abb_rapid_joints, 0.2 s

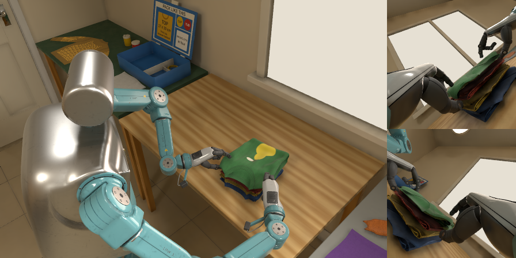R joints 43 29 -34 66 139 -48 -100, 613 -123 86, 39 72 -57, 27 50 82, 29, tips 15 16 124, 15 77 125, 6 44 74. L joints 77 23 -122 109 -39 -95 118, 528 54 72, 81 -12 -57, -57 8 -82, 27, tips 15 -18 124, 15 -76 126, 6 -43 74. Torso joints 240. Base. Camera 157 -759 989, 23 73 -64, 93 -35 -7
T_ROB_R: MoveAbsJ [43.3,29.5,-34.4,66.3,138.9,-47.6,-100.2], vmax, fine, tool0;
T_ROB_R: g_MoveTo 28.9;
T_ROB_R: Set_thumb [15.0,16.4,124.2];
T_ROB_R: Set_index [14.9,77.1,125.4];
T_ROB_R: Set_middle [6.4,43.5,74.2];
T_ROB_L: MoveAbsJ [76.5,23.1,-122.4,108.6,-38.8,-94.7,118.2], vmax, fine, tool0;
T_ROB_L: g_MoveTo 26.8;
T_ROB_L: Set_thumb [15.0,-17.8,124.2];
T_ROB_L: Set_index [15.5,-75.9,125.5];
T_ROB_L: Set_middle [6.0,-43.3,74.2];
Set_torso [239.5];
Set_base [0.0,0.0,0.0];

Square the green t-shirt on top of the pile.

T_ROB_R: MoveAbsJ [44.5,28.0,-34.5,63.4,138.6,-48.6,-101.0], vmax, fine, tool0;
T_ROB_R: g_MoveTo 33.2;
T_ROB_R: Set_thumb [15.0,14.2,124.2];
T_ROB_R: Set_index [14.9,79.0,125.4];
T_ROB_R: Set_middle [6.4,43.7,74.1];
T_ROB_L: MoveAbsJ [76.5,23.1,-122.3,108.5,-38.8,-94.5,118.2], vmax, fine, tool0;
T_ROB_L: g_MoveTo 26.4;
T_ROB_L: Set_thumb [14.8,-17.2,124.2];
T_ROB_L: Set_index [15.5,-75.3,125.5];
T_ROB_L: Set_middle [5.8,-43.4,73.7];
Set_base [0.3,0.0,0.0];
